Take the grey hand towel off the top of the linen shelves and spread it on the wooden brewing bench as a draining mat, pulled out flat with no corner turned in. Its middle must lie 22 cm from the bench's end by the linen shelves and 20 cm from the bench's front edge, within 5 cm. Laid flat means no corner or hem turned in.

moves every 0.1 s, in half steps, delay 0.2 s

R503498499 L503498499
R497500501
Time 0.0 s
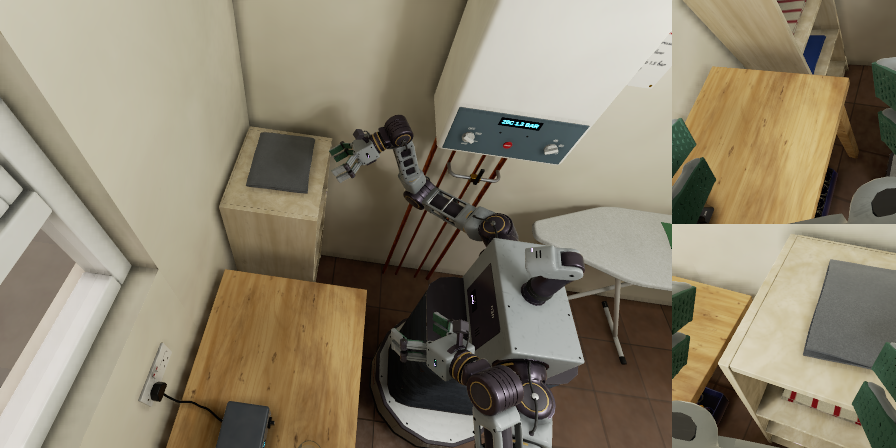C555 R519716459418554482495525597112e610774484 L567710324459561568590515540112e610738208

R489502506502502496500
R473508512503504493500
R456516519505504489496
R440524525507506485500
R427528530508508482500
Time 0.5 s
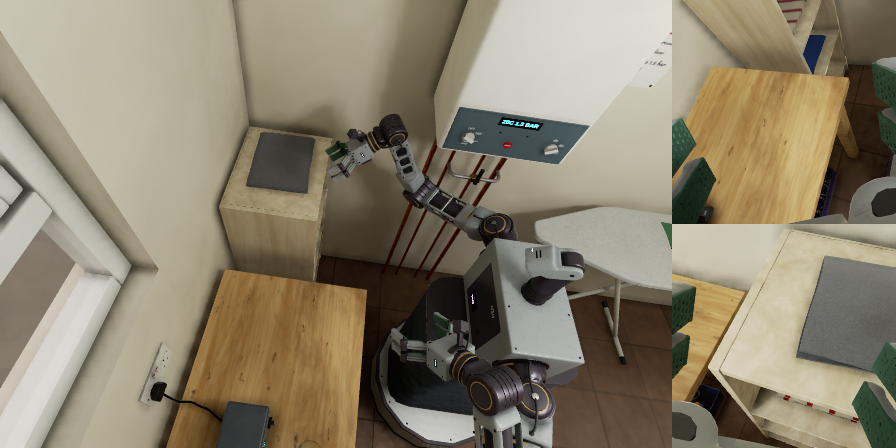C555 R512719461421559485499523597108e608771484 L567711324459561568590515541112e610738208

R421530534509510480500e455460477
R418532535511510481496e453460472
R421532534511510481500e451458467
R423528533510510483500
R429526529510508483500
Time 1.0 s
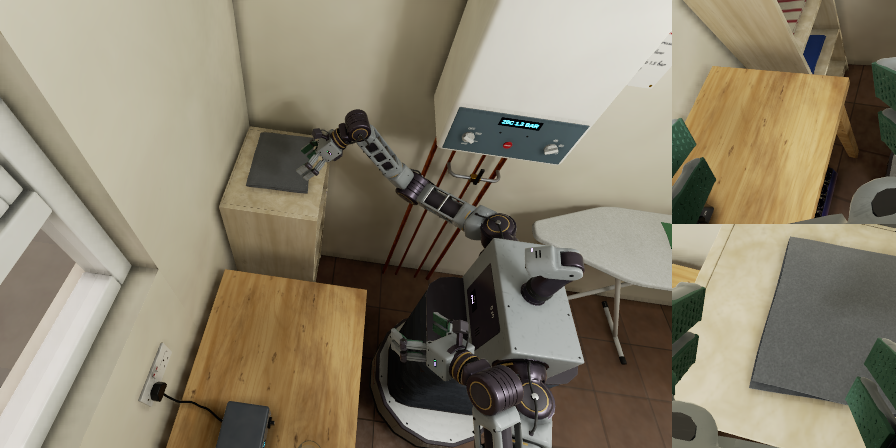C555 R490728471433574496510514598104e596760478 L567711324459561568590515541112e610738208

R437522526509508484500
R443520524508508488500
R448518522507506490496
R456516519507506490500
R459512517506506492500
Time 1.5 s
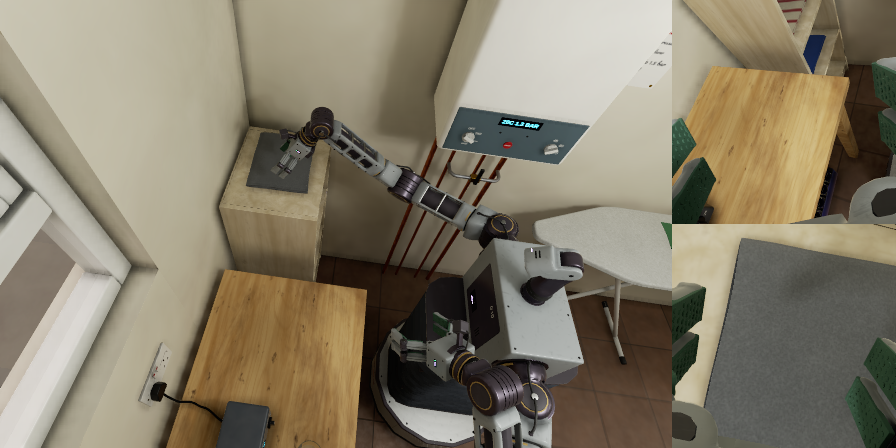C555 R472736479446584506518505598101e585745467 L567711324459561568590515541112e610738208

R470508513505504494500
R481506509504504495500
R491502505
R499498502
hold
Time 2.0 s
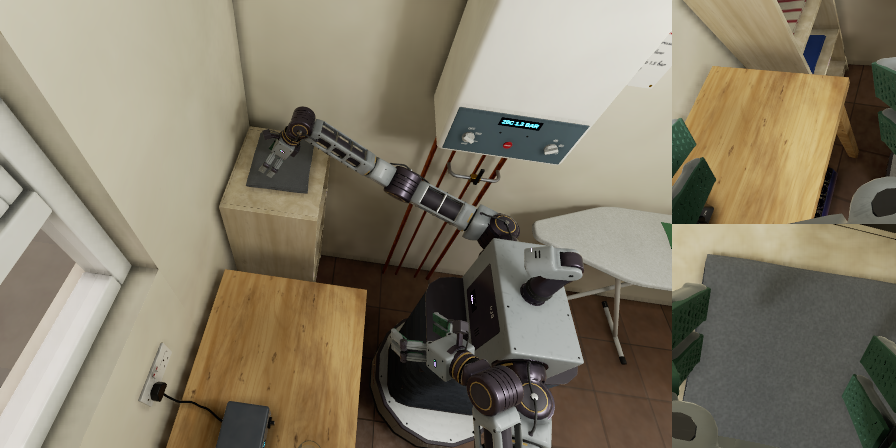C555 R464739482452587511522500598100e580734458 L567711324459561568590515540112e610738208

hold
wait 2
R504496500
R507494499
hold
hold
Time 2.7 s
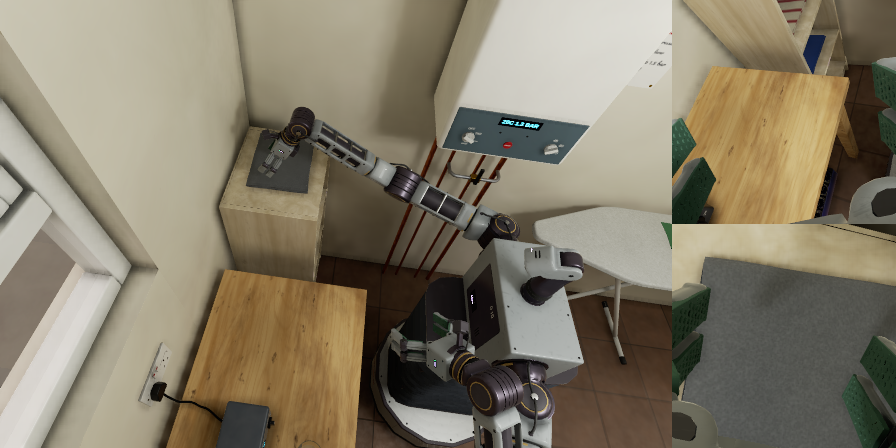C555 R464739482451587511522500598100e580734459 L567711324459561568590515540112e610738208

hold
R504502500
R506516501
R508530502
R506536501
R504532500
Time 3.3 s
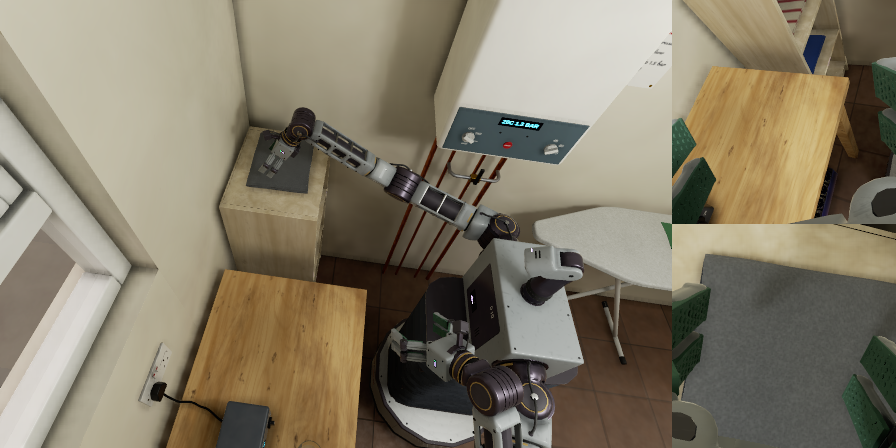C555 R464741482451587511522500598100e581738461 L567711324459561568590515540112e610738208

R504526500
R505518498
R504510500
R503504499
R503504499
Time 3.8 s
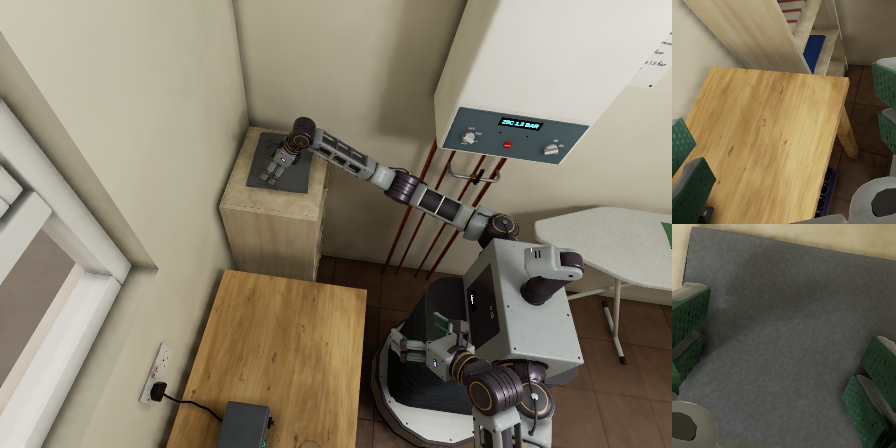C555 R465749482451587511522500598100e583744463 L567711324459561568590515540112e610738208

hold
R502502501
R504504495
R511502481500498500500
R516502465
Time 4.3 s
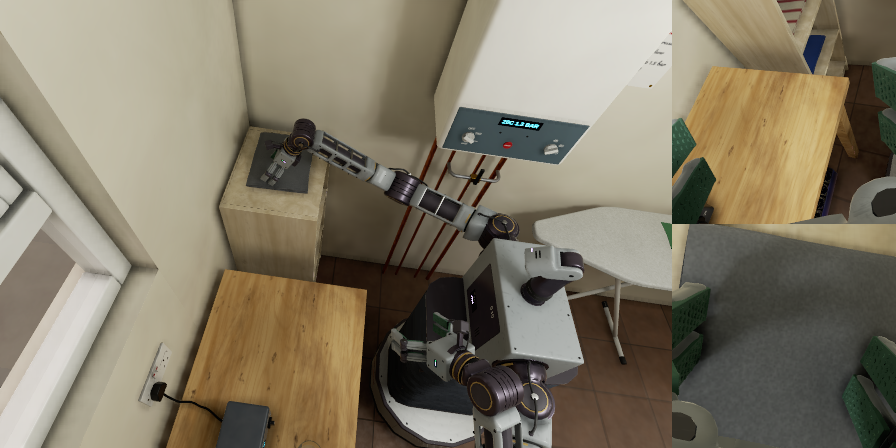C555 R465750482451587511522500598100e583745463 L567711324459561568590515540112e610738208

R518502460500498500500
R519502458
R517502457498496499500
R517502457
R518502460498498499500
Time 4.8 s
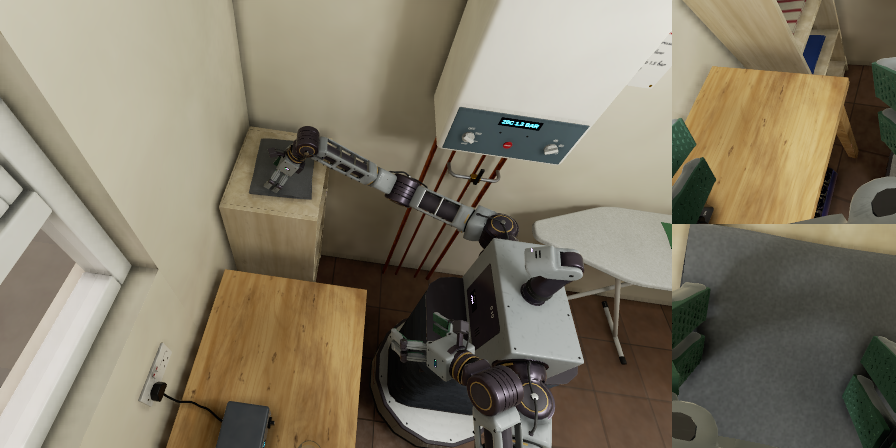C555 R469750472451586510519499598100e585751466 L567711324459561568590515540112e610738208

R518502460498498499500
R518502460498496499500
R515502463
R510502478
hold
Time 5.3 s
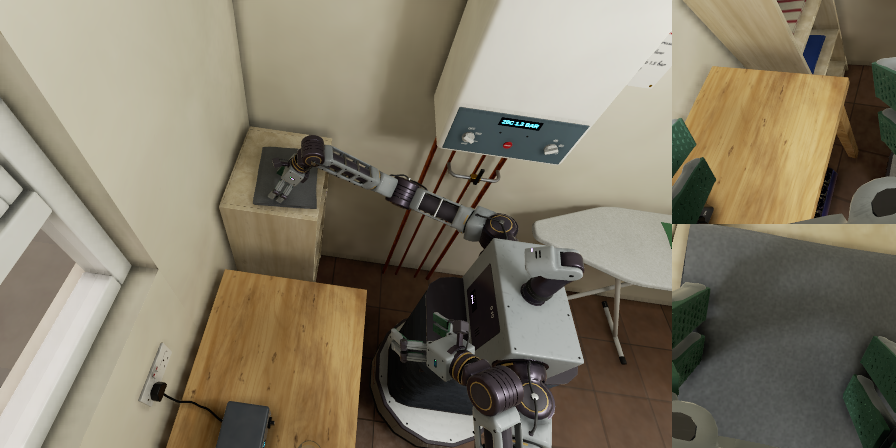C555 R473750462450586509517500599100e586754466 L567711324459561568590515540112e610738208

hold
R503496499 L498498510
R503486499500500500500 L490498522500500500474
R502470501 L477498540503502499500
R503454503500500500497 L465498557503502499460
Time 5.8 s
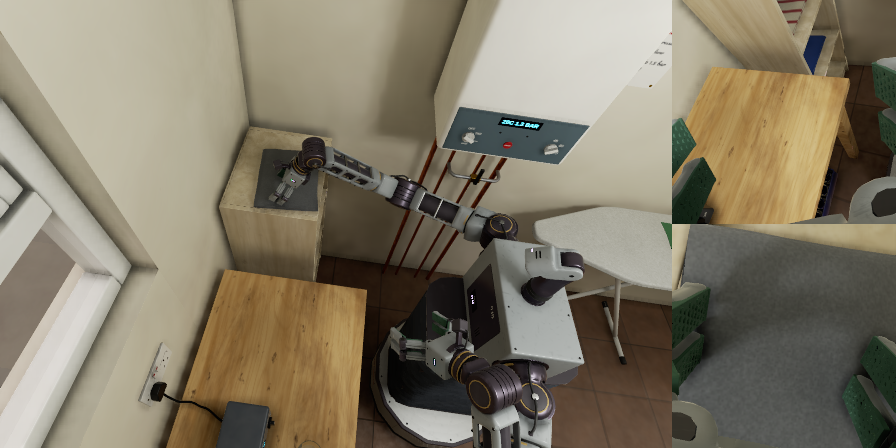C555 R474749460451587509517500599100e585754466 L565711326459561568590515540110e605739210

R507448508 L457500570503502499500
R511454514500498500492 L450502580504504500500
R516466523 L447504586504504500500
R521478532498498499493 L443506586504502500500
R522486534499498497500 L441506585504502500500
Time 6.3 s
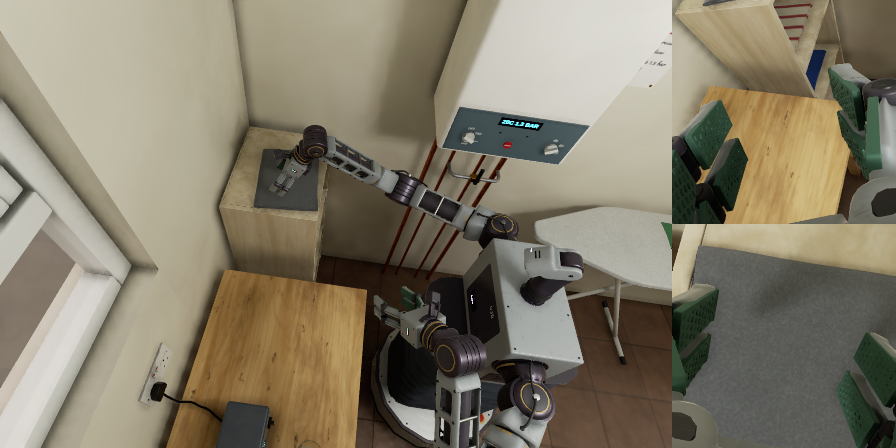C555 R475738463451587508516500599092e585748466 L552712346463559571592512538070e582739226

R522490534501498498494 L442506583505502498500
R523490532500498500500 L444506580507502499500
R523490532498496499494 L442506579506502501500
R523488532499496497500 L442504579504502500500e461500566
R523490532501498498495 L441506581504502500500e465498567
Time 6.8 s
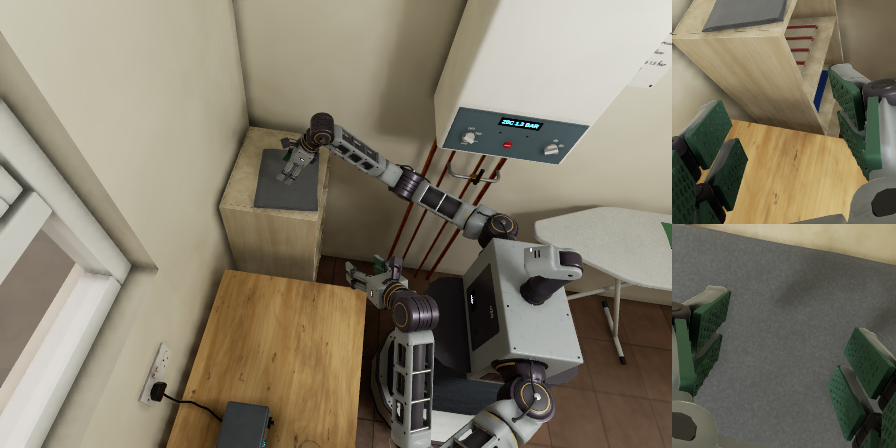C555 R481736473452587506513500599074e588747471 L536714369466557574593509536070e567740245

R522492530501498498500e507500508 L444508580506502501500
R521492532e505502504 L447512581506502501500
R520494529501498498500 L449516582504502500500
R521496527501496498500 L451518583504502500500
R521496527 L455520583507502499500
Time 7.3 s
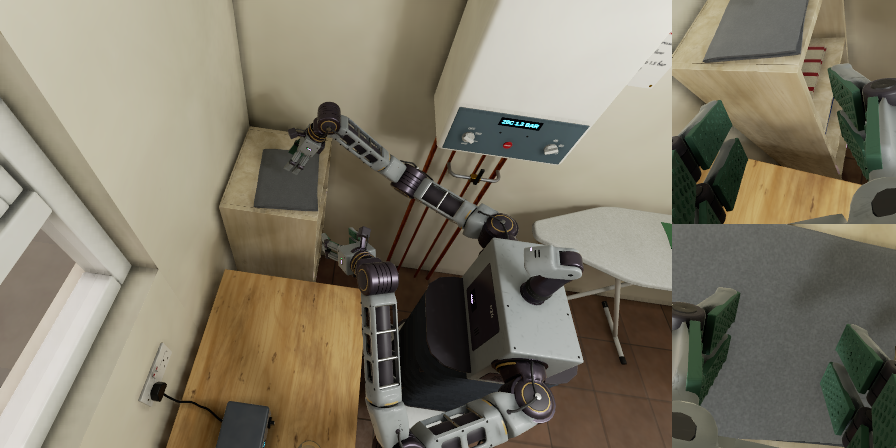C555 R486735482453588505511500599069e591747475 L521718393469556577594507533070e558739265

R519496526500498500500 L455522583507504499500
R518496524498498499500 L455524583507504499500
R519498526499498497500 L455522583
R519498526501498498500 L455522585506502501500
R520496524500498500500 L455522585507502499500
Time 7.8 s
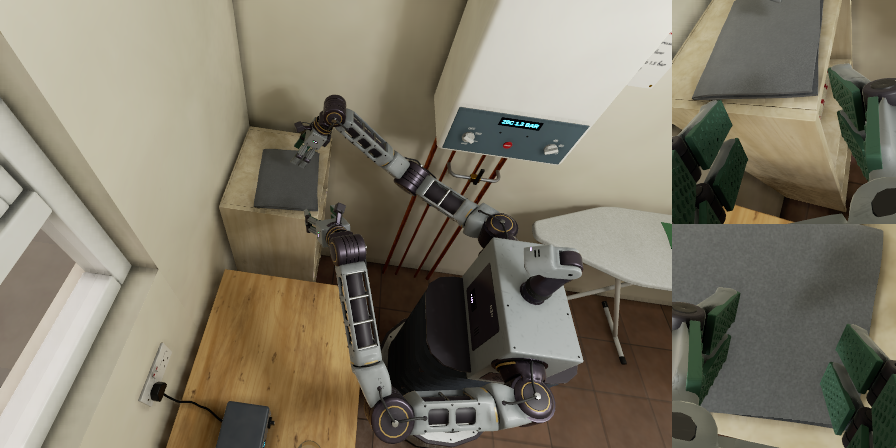C555 R491735490454589504509500600069e595747479 L508725418473553580595503530070e555741287

R520498524500498500500 L456524581505502498500
R518498524501498498500 L458520578506502501500
R517496521501498498500 L461518570506500501500
R516496518 L466514559504500500500
R512496512500498500500 L476508542
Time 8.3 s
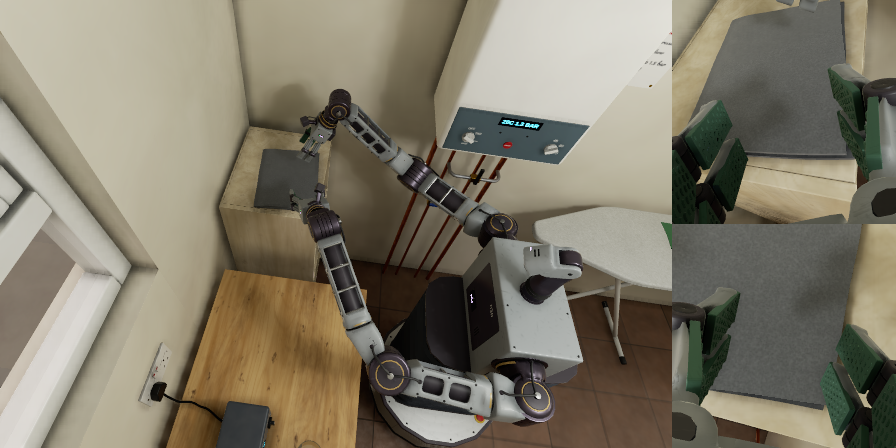C555 R495735498455589503507500600069e599747482 L496732441477550583596501527070e557740311

R508496506 L486504522504500502500
L493498506
hold
hold
hold
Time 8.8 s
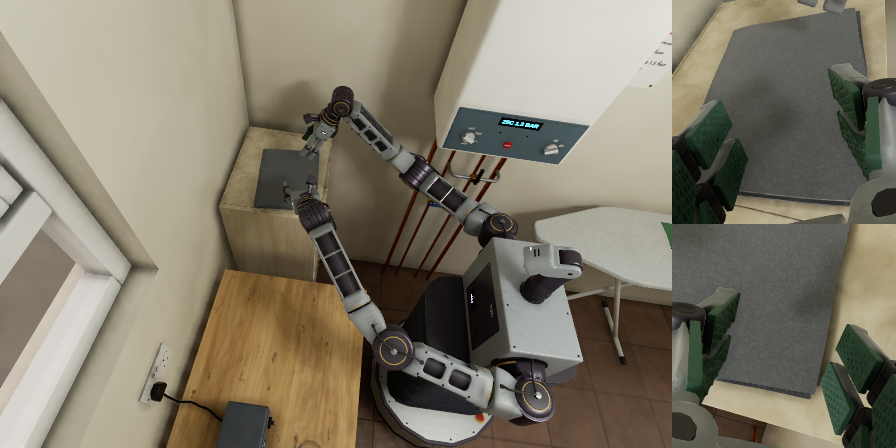C555 R496735500455589502506500600069e600747483 L492733448477549584597500526070e560738321

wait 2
L504496495
L505494494
L505494494
R502496496 L504494495
R502496496
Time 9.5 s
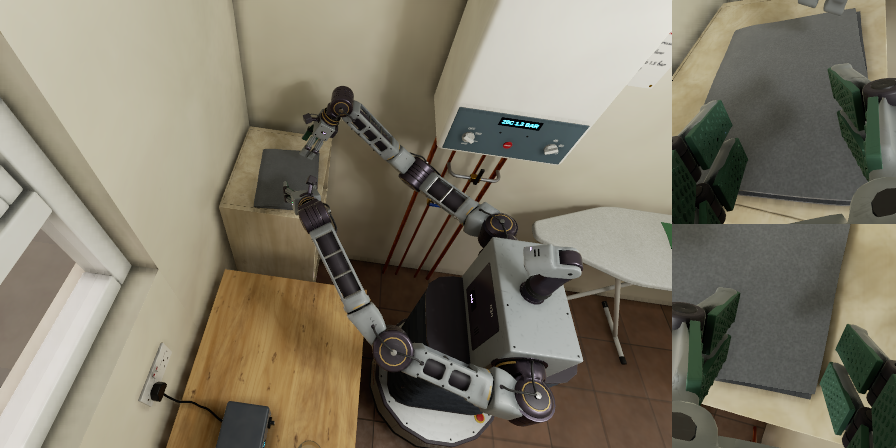C555 R496735500455589503506500600069e600747483 L492733448477548584596500526070e560738320

hold
R502498496 L503498497
R499514497 L505516498
R497534497 L506536501
R496544498 L504544502
R498542499 L504542500
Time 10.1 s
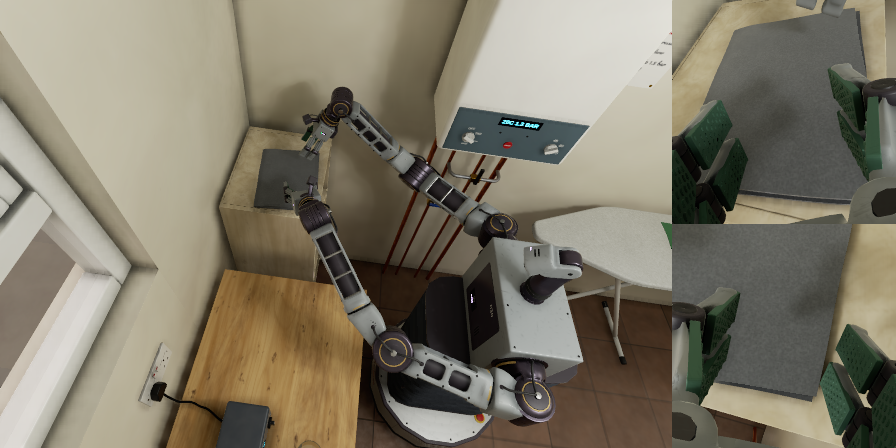C555 R496737500455589503506500600069e600748483 L493735448477548584597500526070e560739320

R501534498 L505536498
R502528496 L503528497
R502518496 L503516497
R503508497 L503508497
L503506497
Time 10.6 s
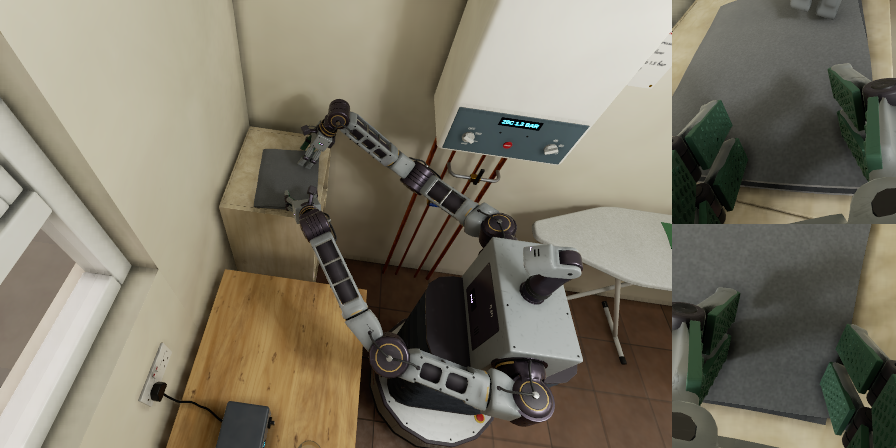C555 R495748500455589503506500600069e603754485 L493746449477548584596500526070e559746318

L503506497
hold
L503504497
hold
hold
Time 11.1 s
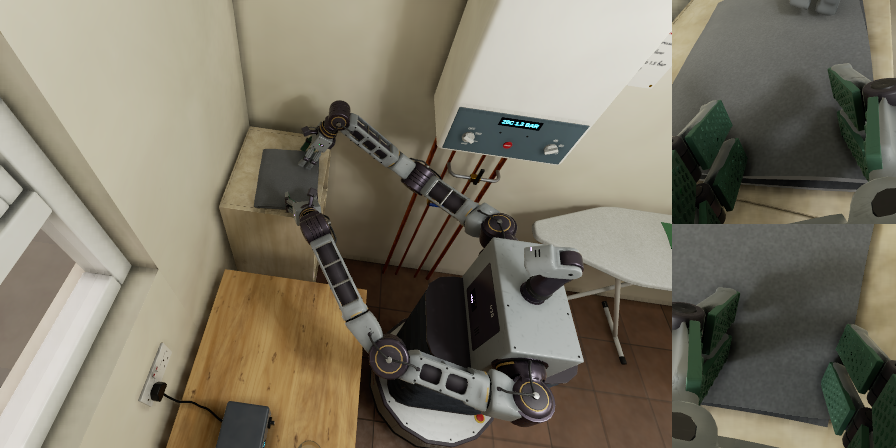C555 R495749500454589503506500600070e603755485 L493747449477548585596500526070e559747317

hold
L503506497
R502504496501500498490 L501506498498500499490
R502504492501500498490 L498504499
R502504486498500499490 L495504498497500501490
R501504483500500500490 L489506499497500501490
R500504480501500498490 L485504500498500499490
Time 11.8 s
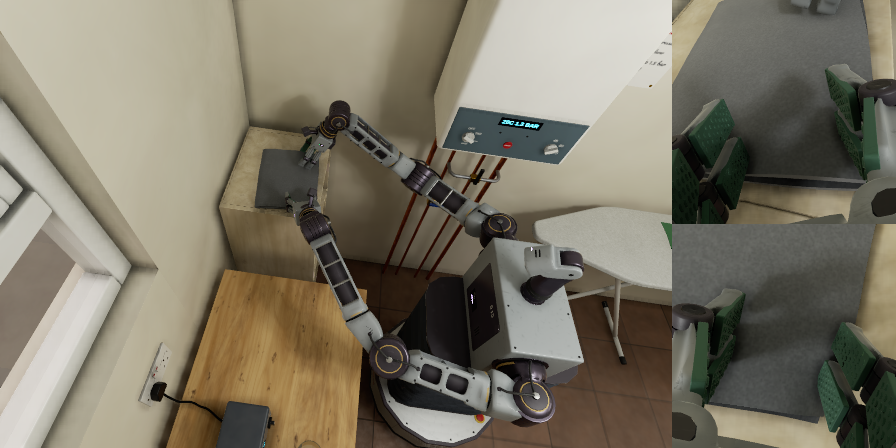C555 R495748499454589503506500600061e603755485 L493747449477548585596500526062e559747318

R500504480501500498490 L487504500498500499490
R499504478500498500490 L487506499500498500490
R499504478498498499490 L487506500500498500490
R498506479499500497490 L487506500499500502490
R498506479501500498490 L487506500497500501490
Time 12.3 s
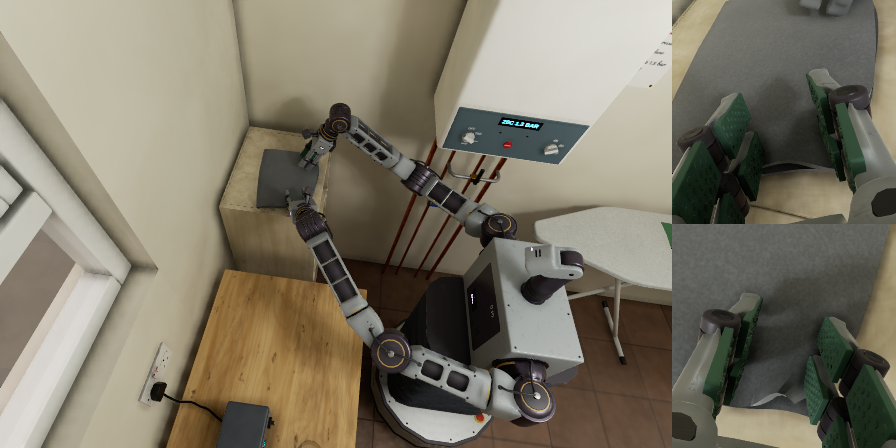C555 R496748495454589503506500600041e603756485 L490747450477548585597500526043e560745321

R498506479500500500490 L487506500498498499490
R499508482500500500490 L488506501500498500490
R499508484498500499490 L489506499499498502490
R499508488498500499490 L494506499497500501490
R499506493500500500492 L498506499498500499492
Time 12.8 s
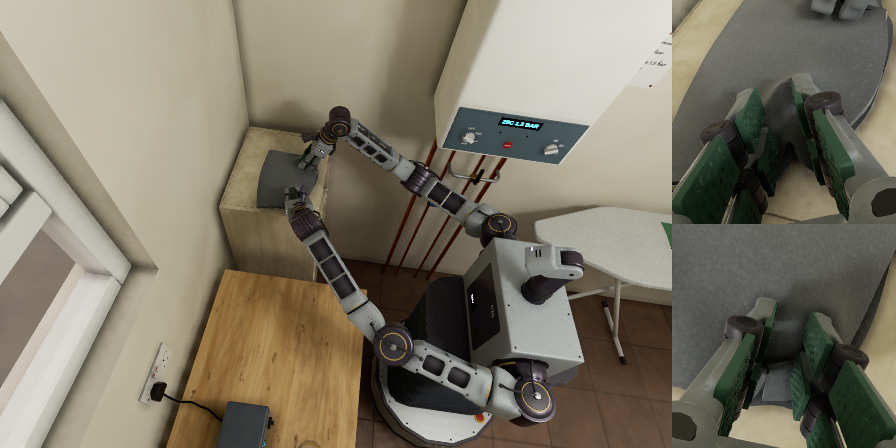C555 R496748491455589503506500600019e602756484 L487747451477548585597500526020e562744325

R499506497500500500494 L499506497500500500495
R501506498498500499495
hold
L502506496498498499500
hold
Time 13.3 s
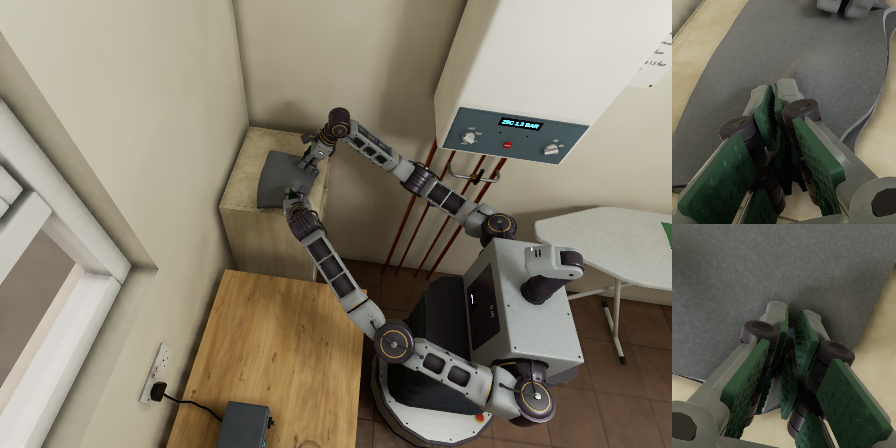C555 R495748489455589502506501600007e602756484 L486747451477548585597501526003e563743326

hold
L502496496
L502488496
L503490497
L503494497500500500521
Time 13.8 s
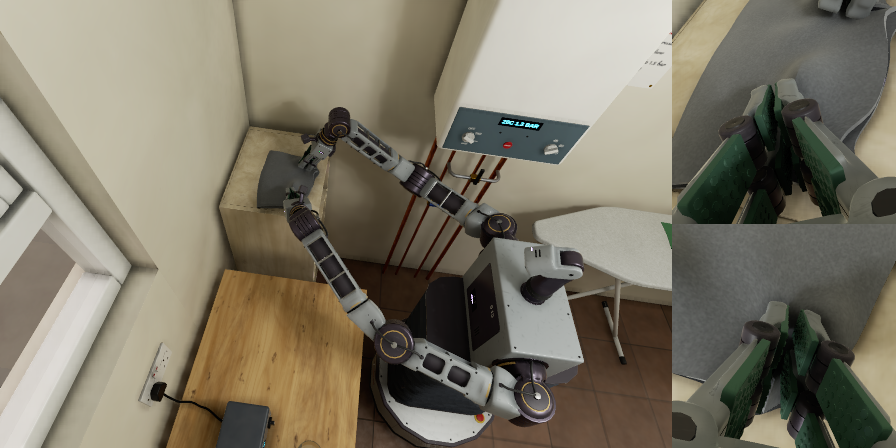C555 R495748490454589502506501600007e602756484 L486747451476548584596501527001e563742327

hold
hold
hold
hold
L504504495
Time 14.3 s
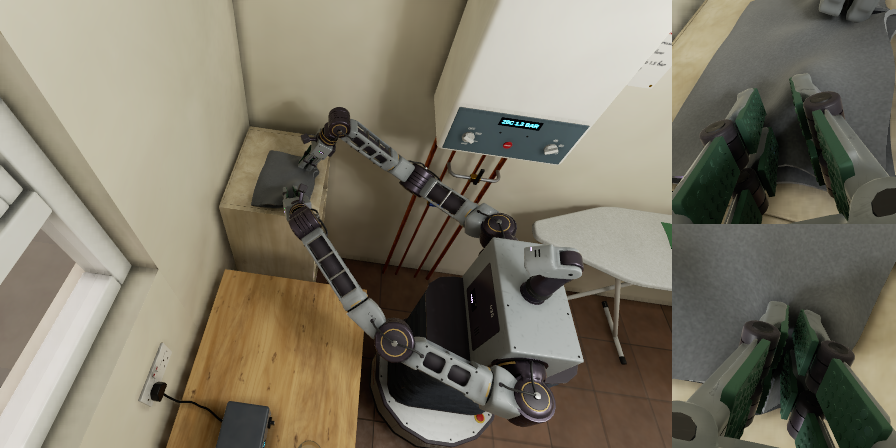C555 R495748490455589502506501600007e602756484 L486746451476548584596501527022e563742327

L504510495
L502508496
hold
hold
L502504496498500499492
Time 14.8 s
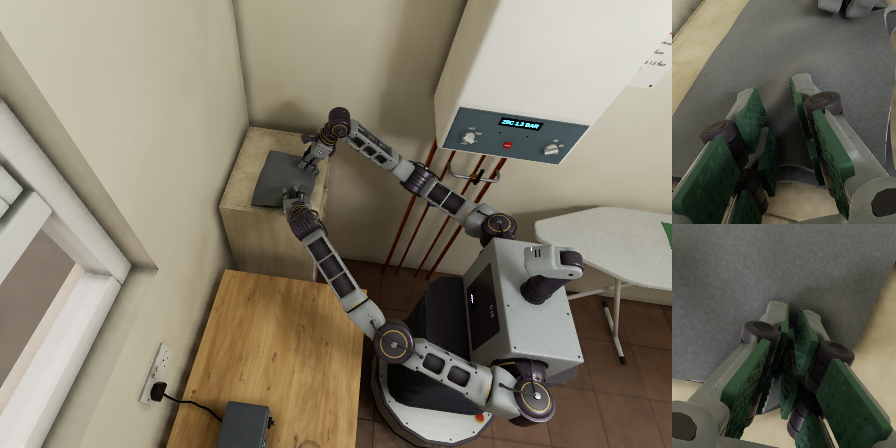C555 R495748489454589502506501600007e602756484 L486747451476548585596501527022e563743326

hold
hold
hold
L503504497500500500497
hold
L503502497
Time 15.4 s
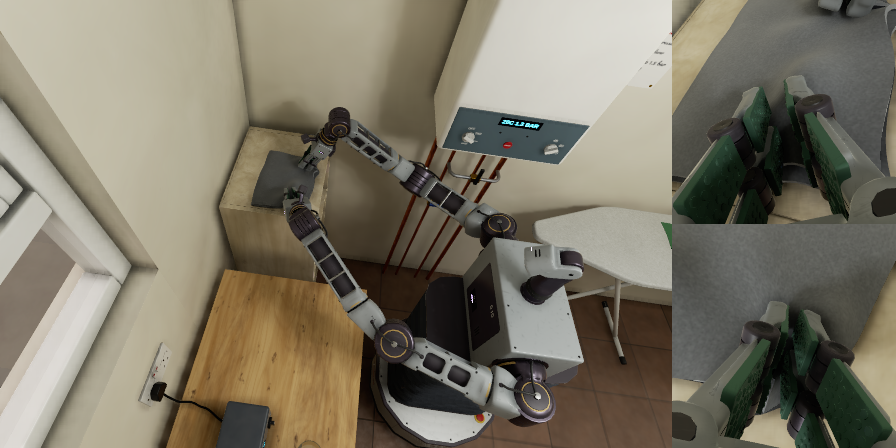C555 R495748489454589502506501600007e602756484 L486747451476548584596501526013e563743326

L503502497498500499494
L503502497498500499494
hold
hold
hold
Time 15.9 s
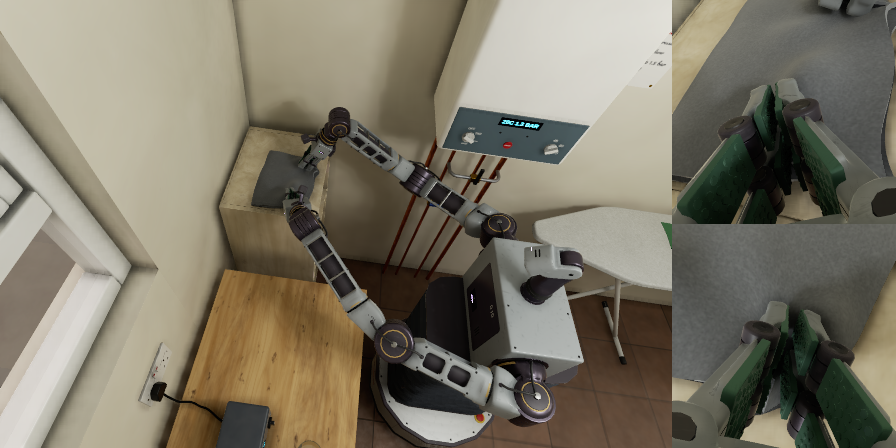C555 R495748489455589502506501600007e602756484 L486747451476549584596501527003e563742326

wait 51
L505490498500500500522
L510478498498500499540
L516468499495500496540
L520466500494500495540
L515478500495500498540
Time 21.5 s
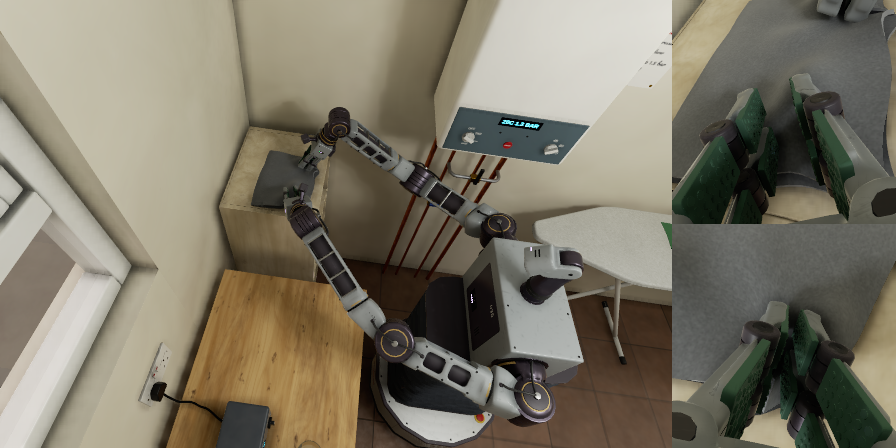C555 R495748489455589502506501600007e602756484 L487744451477550583596500527041e563740327

L507490499498500499524
L503498497500500500500
hold
L502498496500500500494
L501506494
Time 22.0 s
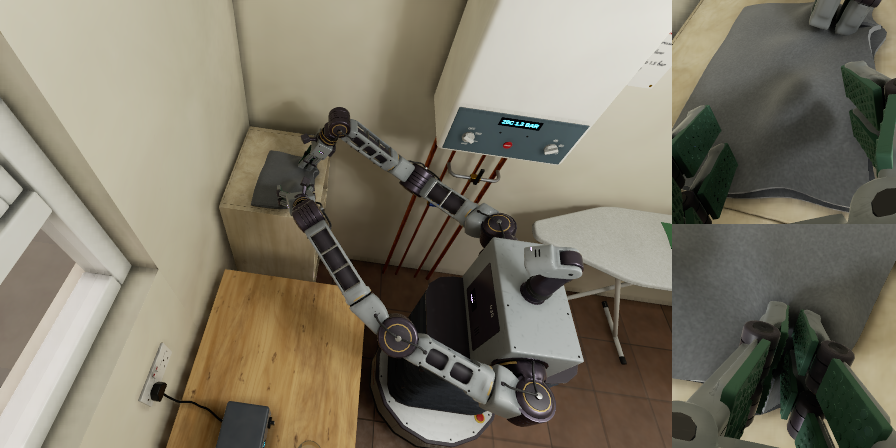C555 R495748489455589502506501600007e602756484 L488741452478553582596500527084e564737328

L501516494
L501522494
L501520494
L501516494
L502514496
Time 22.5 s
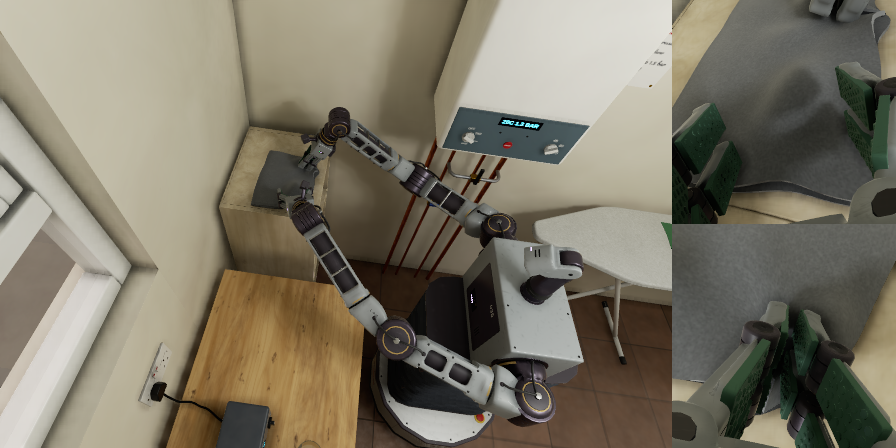C555 R495748490455589502506501600007e602756484 L488746451478553582596499527078e563739327

L503510497
L503508497
L503506497500500500500
hold
hold
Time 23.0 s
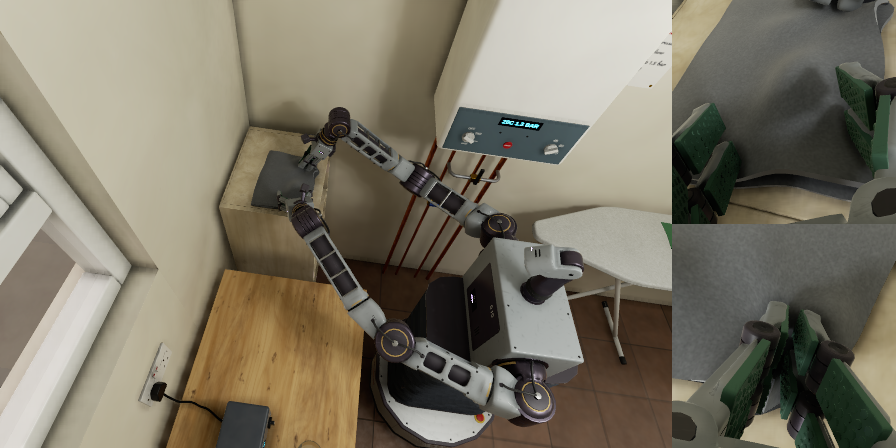C555 R495748489454589502506501600007e602756484 L488748451477552582596500527079e562742326

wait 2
L503506497
L503506497498500499490
L503504497498500499490
L503504497498500499490
L501504498501500498490
L501504498501500498490
